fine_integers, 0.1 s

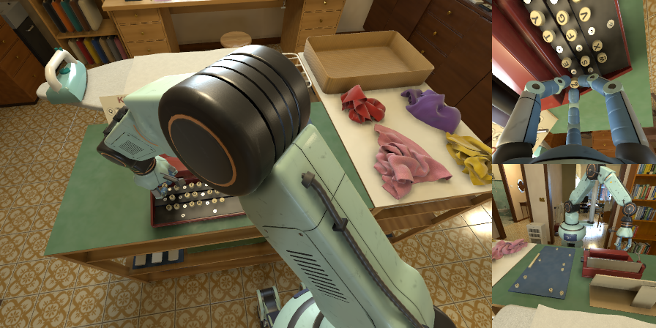R 400 405 916, 17 0 -98, -50 86 -9, 14, tips 0 -14 147, 14 8 146, -13 7 146. Base. Head -8 56. Camera 43 200 1515, 55 -8 -83, -14 -99 0
40035,40492,91603,-7820,28691,-719,1384,0,-1429,14662,1377,793,14628,-1277,705,14608,0,0,0,-1381,9800

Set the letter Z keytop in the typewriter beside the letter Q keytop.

40080,40435,91304,-7804,28695,-716,1123,0,-1318,14612,1163,754,14579,-1170,654,14552,19,13,-3,-1379,9781
